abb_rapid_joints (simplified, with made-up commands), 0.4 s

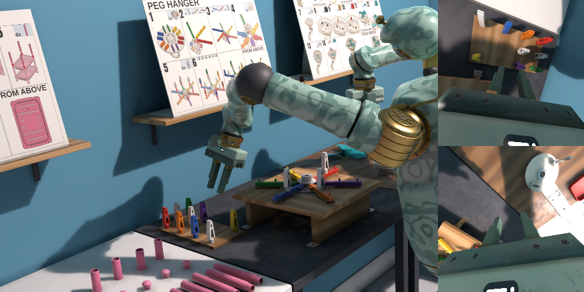R joints 147 55 -121 118 142 -100 119, 468 -263 190, 1 -1 -100, -54 -84 0, 40. L joints 136 27 -136 88 121 -82 167, 629 271 119, 20 32 -93, 98 -2 20, 28. Torso joints 186. Base. Camera -442 1325 610, 68 -69 -24, -72 -69 -9
T_ROB_R: MoveAbsJ [146.6,54.8,-121.1,117.7,141.6,-100.2,118.9], v10, fine, tool0;
T_ROB_R: g_MoveTo 40.1;
T_ROB_L: MoveAbsJ [136.2,26.8,-136.4,88.4,121.4,-81.8,166.7], v10, fine, tool0;
T_ROB_L: g_MoveTo 28.2;
Set_torso [186.1];
Set_base [0.0,0.0,0.0];

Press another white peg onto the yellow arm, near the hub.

T_ROB_R: MoveAbsJ [146.6,54.7,-121.1,117.6,141.6,-100.2,118.9], v10, fine, tool0;
T_ROB_L: MoveAbsJ [125.7,30.2,-129.0,76.3,113.2,-83.1,159.8], v200, fine, tool0;
